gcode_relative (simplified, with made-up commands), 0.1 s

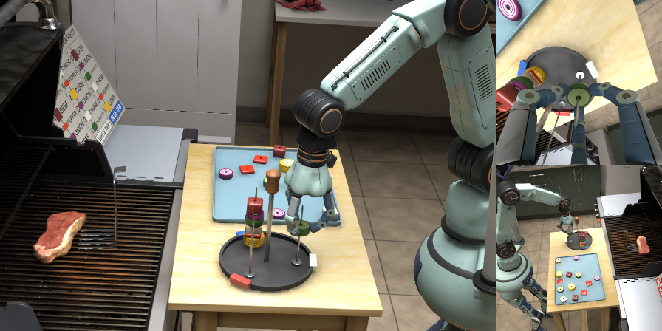R 300 307 1049, 4 1 -100, -73 69 -2, 33, tips 0 -25 146, 22 12 146, -21 12 146. Base. Camera 18 1499 1832, 28 -83 -47, -94 -35 6

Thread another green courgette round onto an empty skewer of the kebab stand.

G91 G1 X-0.3 Y0.3 Z-8.4 A0.0 B0.0 C0.0 S18.8
